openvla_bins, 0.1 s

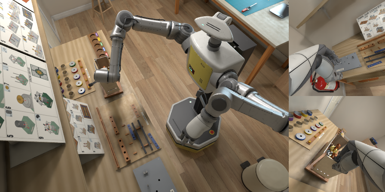R -262 -107 1281, 17 44 88, -35 -81 47, 0, tips 17 41 134, 25 56 136, 7 56 133, -11 44 63. L 198 176 819, 8 51 85, 76 -59 28, 35, tips 14 -25 134, 26 -77 136, 7 -77 135, -11 -43 71. Base. Camera 2061, -8 -51 -85

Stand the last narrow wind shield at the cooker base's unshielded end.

128 130 128 128 128 128 0 128 128 128 128 128 128 128 128 128 128 128 128 128 128 128 128 128 128 86 128 128 128 128 128 128 128 128 128 128 128 128 128 128 128
